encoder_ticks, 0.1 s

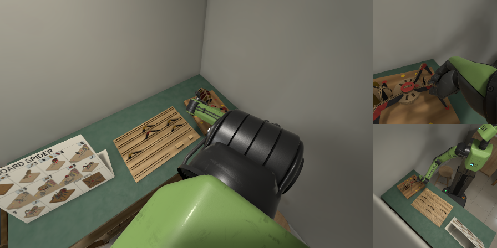R joints -7 39 82 -100 159, 284 -565 125, 19 -42 -89, -90 -44 2, 2, tips 16 38 125, 24 55 126, 7 56 125, -10 43 56. Torso joints 899. Base. Head -52 58. Camera 92 -55 839, 33 -42 -85, -79 -62 0
1966,2491,2985,915,3860,2,16,38,125,24,55,126,7,56,125,-10,43,56,899,0,0,2048,1456,2707

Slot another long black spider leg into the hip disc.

1966,2491,2985,915,3860,4,16,37,125,24,56,126,7,58,125,-10,42,57,899,0,0,2048,1457,2707
